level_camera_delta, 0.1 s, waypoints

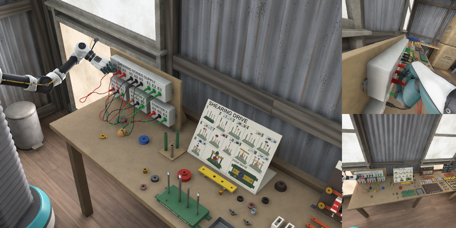R -343 1044 1837, 48 86 14, 68 -26 -69, 2, tips 16 35 106, 18 59 109, 7 45 63, -10 43 56, -22 42 51. Base. Camera 1271, 0 59 81, 100 0 0

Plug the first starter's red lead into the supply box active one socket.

R480494481499500501508t501493500i500506499m500498506r500500503l501498504 B500500500
